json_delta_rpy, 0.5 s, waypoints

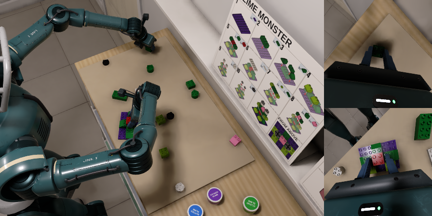R 430 -22 60, -36 21 -91, 49 87 1, 40. L 675 324 34, 37 20 -91, 48 -88 0, 30. Base. Camera 241 -759 1242, 23 51 -83, 89 -45 -4

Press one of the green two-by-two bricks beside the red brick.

{"right": {"position": {"x": -1.4, "y": 0.5, "z": 9.5}, "grip": 0.40}, "left": {"position": {"x": -0.1, "y": 0.0, "z": 13.9}, "rotation": {"roll": 0.0, "pitch": 0.1, "yaw": 0.0}, "grip": 0.17}, "base": {"forward": -0.1, "left": 0.0, "turn_left": 0.0}}
